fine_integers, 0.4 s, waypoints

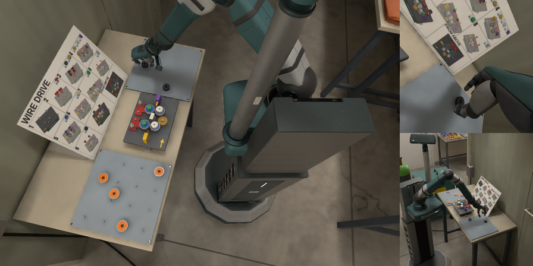R 348 517 931, 22 -5 -98, 22 97 0, 26, tips 15 18 124, 15 75 126, 6 44 74. Base. Camera -368 330 1827, 39 -5 -92, -2 -100 5
34838,51674,93058,3304,28999,-344,2595,1472,1830,12436,1502,7493,12557,627,4356,7439,0,0,0

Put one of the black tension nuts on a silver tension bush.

38836,51543,92270,3646,28692,-444,2615,1489,1874,12429,1453,7506,12549,606,4353,7355,12,0,2
